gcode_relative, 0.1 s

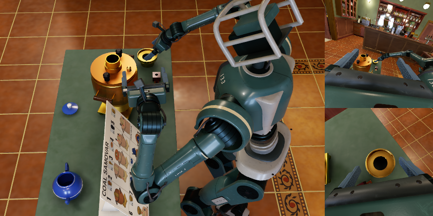R 618 -321 95, 63 11 -77, 17 -99 1, 110. L 325 235 557, 57 -82 -7, -82 -57 3, 110. Base. Camera -147 1010 1462, 30 -57 -76, -88 -47 0

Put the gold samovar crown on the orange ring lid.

T1 G91 G1 X0.7 Y0.2 Z-2.5
